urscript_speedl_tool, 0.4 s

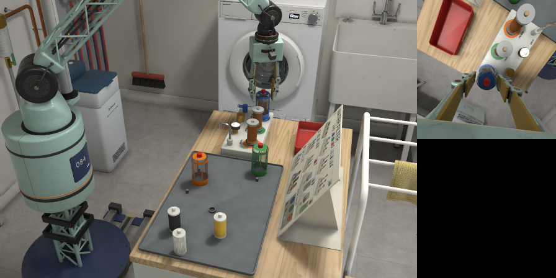R 211 884 1650, 0 100 0, -100 0 -9, 68. Base. Camera 1035, -1 55 83, 100 2 0

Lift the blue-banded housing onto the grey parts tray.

speedl(in_tool([0.000, 0.000, -0.001, -0.01, 0.00, 0.04]), a=5)
rq_move(186)
set_base([0.000, 0.000, 0.000])
